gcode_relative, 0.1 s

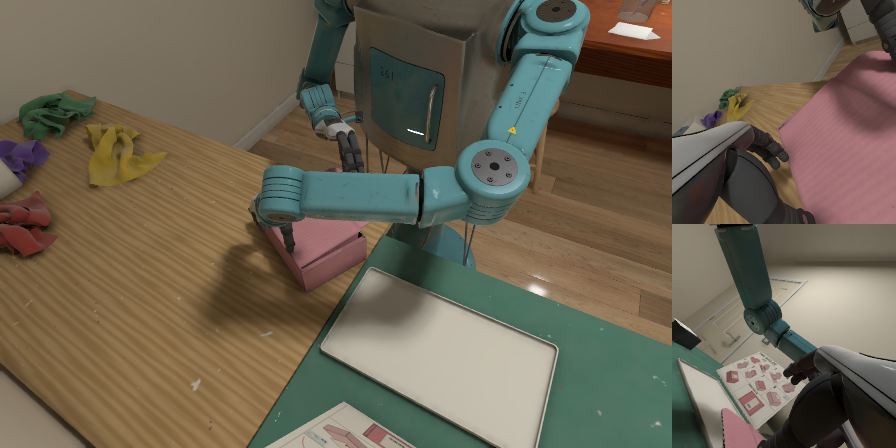R 361 62 149, 36 67 -64, 31 56 77, 96, tips 15 -11 123, 21 104 125, 4 104 125. L 535 25 89, 0 0 -100, 8 100 0, 66, tips 15 -6 124, 21 -87 125, 4 -88 125. Base. Camera 757 484 664, -42 -52 -75, -73 68 -6

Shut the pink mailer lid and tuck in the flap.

T1 G91 G1 X-0.2 Y0.5 Z-0.3
T2 G91 G1 X-0.2 Y0.2 Z-0.6
